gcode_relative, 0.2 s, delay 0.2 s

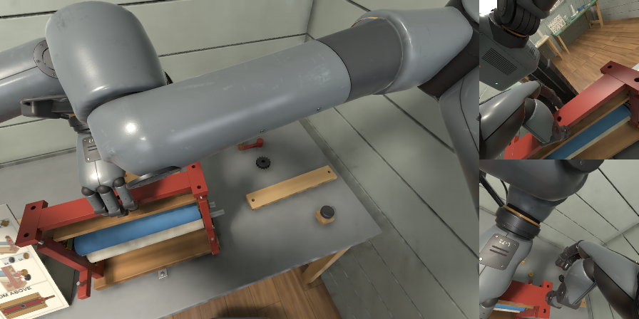R 407 120 389, 0 -1 -100, 100 2 0, 54, tips 17 12 123, 27 82 125, 6 82 124, -16 82 121. L 349 233 297, 0 0 -100, 95 31 0, 34, tips 17 -21 124, 26 -71 125, 6 -71 124, -15 -71 121. Base. Head 0 50. Camera 127 0 678, 64 0 -77, 0 -100 0

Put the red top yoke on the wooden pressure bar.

T2 G91 G1 X0.8 Y-0.1 Z-3.2 A0.0 B0.0 C0.0 S18.6
